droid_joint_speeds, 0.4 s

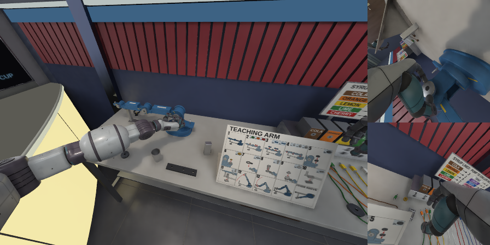R joints 111 101 -88 117 64 -68 51, 539 -641 1112, -1 0 -100, 86 -50 -1, 54, tips 21 21 153, 30 95 154, 5 96 154. L joints 73 48 -72 100 45 -3 -82, 838 86 1004, 98 -21 0, 20 94 26, 24, tips 24 -27 133, 26 -88 135, 9 -56 79. Torso joints 503. Base. Head 3 39. Camera 186 5 1483, 78 4 -63, 5 -100 0

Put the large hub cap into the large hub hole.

[0.00, 0.00, 0.00, 0.00, 0.00, 0.00, 0.00, 0.54, 0.000, 0.000, 0.000, 0.000, 0.000, 0.000, 0.000, 0.000, 0.000, 0.04, -0.02, -0.04, -0.04, 0.01, 0.02, 0.01, 0.92, 0.000, 0.000, 0.000, 0.000, 0.000, 0.000, 0.000, 0.000, 0.000, 0.000, 0.000, 0.000, 0.000, 0.00, 0.00]
